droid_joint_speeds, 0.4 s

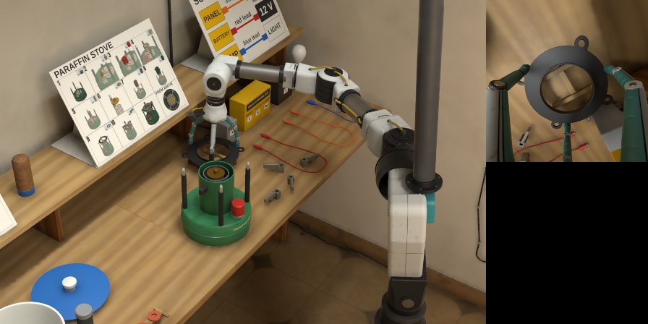R joints 94 63 -86 61 -93 88 -99, 634 -519 50, 4 -2 -100, 12 -99 3, 168, tips 0 -91 200, 78 46 200, -78 46 200. Torso joints 261. Base. Camera 250 1509 1534, 11 -80 -59, -99 -15 2

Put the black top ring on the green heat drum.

[0.21, 0.17, 0.09, 0.48, 0.01, 0.32, 0.30, 0.12, 0.000, 0.000, 0.000, 0.000, 0.000, 0.000, 0.000, 0.000, 0.000, 0.000, 0.000, 0.000, 0.000]
